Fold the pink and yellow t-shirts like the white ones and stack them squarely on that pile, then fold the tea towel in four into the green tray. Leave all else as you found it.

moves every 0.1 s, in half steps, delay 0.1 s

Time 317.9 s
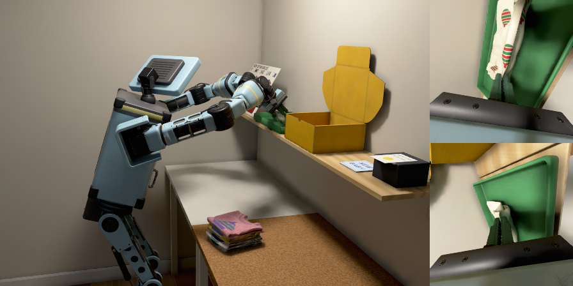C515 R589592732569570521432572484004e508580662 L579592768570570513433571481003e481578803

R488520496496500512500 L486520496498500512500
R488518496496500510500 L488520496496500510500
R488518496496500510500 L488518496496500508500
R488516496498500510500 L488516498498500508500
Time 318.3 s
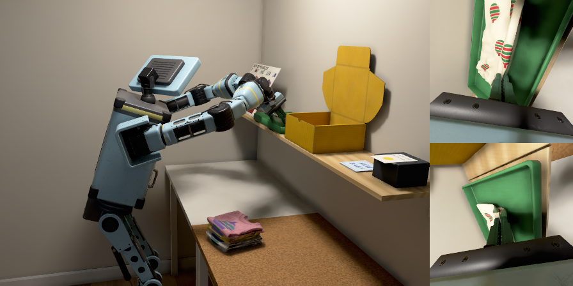C515 R585596731563576519426565482003e508581662 L576597768564576511427565479003e481579804

R490514498498500508500 L490514498498500508500
R492514496498500506500 L492514498498500508500
R492514496498500506500 L492514498498500508500
R494512496498500506500 L492512498498500506500
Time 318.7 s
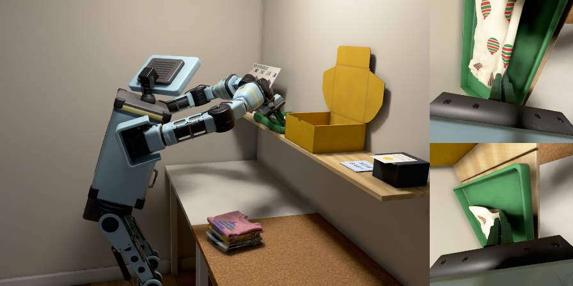C515 R583600731558579518423561481003e508581662 L574600767560579510423561478003e481580804

R494510498498500506500 L494510498500500506500
R496506500 L496506500500500504500
hold
hold
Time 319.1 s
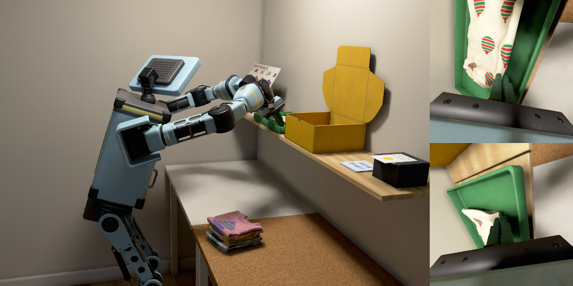C515 R582602730555582518421558481003e508582662 L572602767557582509421557478003e481581804

hold
R498498498500500496500 L498498500502500496500
R496494498502500492500 L496494498504500490500e492492516
R494492498504500490500 L494492498502500488500
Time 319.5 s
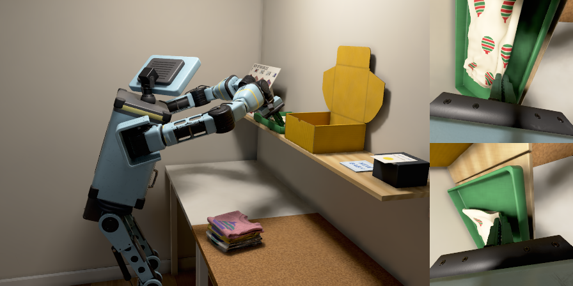C515 R582602730557580518422559481003e508582661 L572602767558581510422559478003e481581804

R494492498504500490517 L494492498502500490517
R498494500502500494500 L498496500502500494500
L504496500
R504496502 L506496502
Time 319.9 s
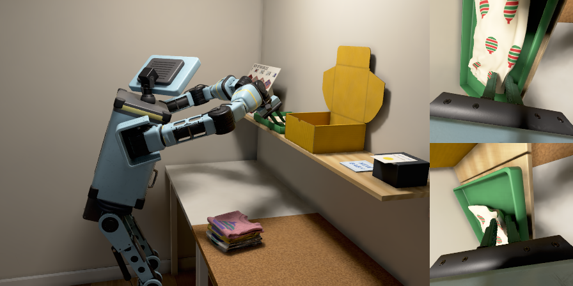C515 R581600730561577519425564482020e508582657 L571600766564576511426564479020e480580808

R506496502 L506494502
R504494502
R504496502 L502496500
R500496500 L500496500
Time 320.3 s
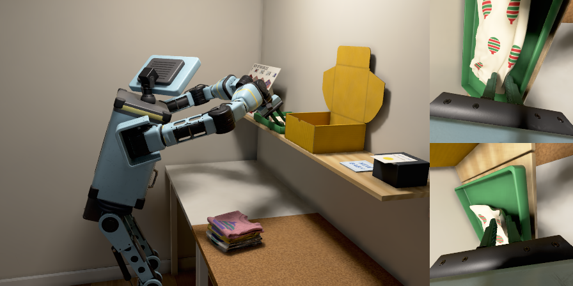C515 R582599730561577519425564482020e508582658 L572599767563577511426564479020e480580807

R498496498 L498494498
R494492498 L494492498
R492490498 L492490498
R488488496 L490488498
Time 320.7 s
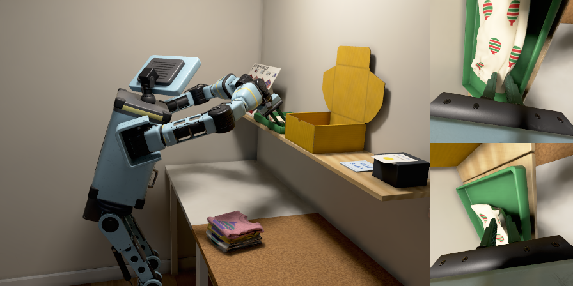C515 R581598730561577519425564482020e508581658 L572598767563576511426564479020e480579807

R486486496 L488486496
R486482496 L484484496
R484480496500500500503 L482480496500500500504
R480476494500500498500 L480474496500500498500
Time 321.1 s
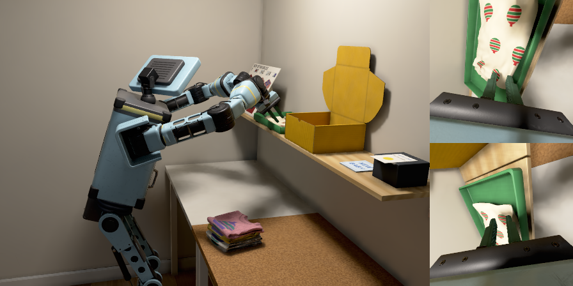C515 R578594729561577519425564482020e508580657 L569595766563577511426564479020e479577808

R478472494502500496506 L478470494
R474466490502500496500 L474466494502500496500
R472460488502500496500 L470460492502500494504
R468454488502500494500 L466456494502498494500
